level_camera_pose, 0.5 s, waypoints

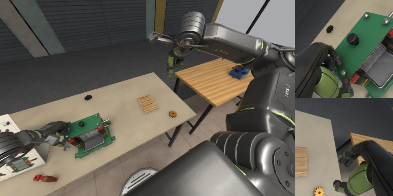R 111 267 423, -1 100 1, 12 -1 99, 38, tips 15 21 124, 23 74 125, 6 73 125, -10 40 66, -21 39 59. L -378 469 182, 0 100 0, 13 0 -99, 14, tips 18 -27 107, 17 -69 107, 6 -43 71, -10 -40 62, -22 -40 56. Base. Head -28 47. Camera 1423, 0 73 68, 100 0 0
R528567356499600501512499599038t500500500i500500500m500500500r500500500l500500500 L405617296500600500513500401014t500500500i500500500m500500500r500500500l500500500 B500500500 E500500

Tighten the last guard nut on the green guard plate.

Rm500501500 L405617296500600500513500401000t501479491i504520492m500500499l501500500
